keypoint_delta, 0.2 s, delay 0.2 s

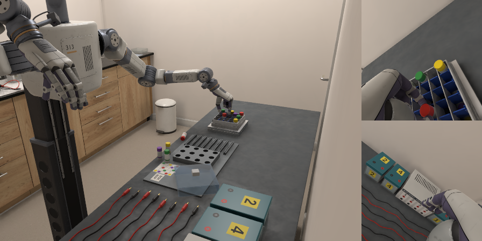R -276 210 652, 0 100 0, 89 0 -45, 96, tips 15 -12 123, 21 106 124, 4 106 125, -13 107 122, -28 104 102. L 221 553 1433, 2 100 0, -95 2 30, 8, tips 16 -31 124, 16 -62 125, 7 -45 62, -10 -43 56, -22 -42 51. Base. Camera 632, -1 38 92, 100 1 0

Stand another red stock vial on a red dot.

R500500500 L500500500504500499496500501t500502500i500499500m500500500r500500500l501501501 B500500500
